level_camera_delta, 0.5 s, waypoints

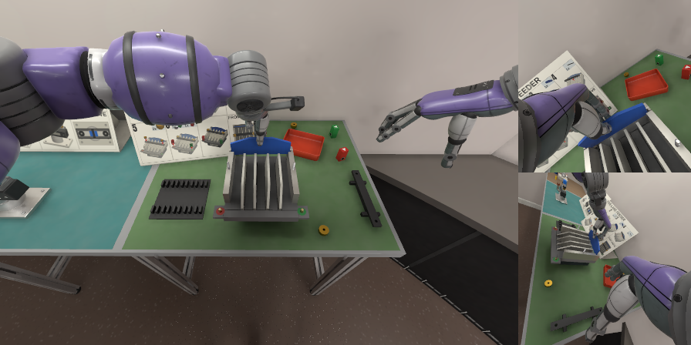R 303 266 288, 0 100 0, -76 0 65, 96, tips 15 -12 123, 21 106 124, 4 106 125, -13 107 122. L 3 340 401, 3 100 -1, 0 -1 -100, 1, tips 15 -40 124, 23 -55 125, 7 -55 125, -10 -43 56. Base. Head 0 50. Camera 503, 0 76 64, 100 0 0

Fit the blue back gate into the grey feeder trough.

R500500500 L502515499500500503499t502481492i498509496m499511494r500500500 B500500500
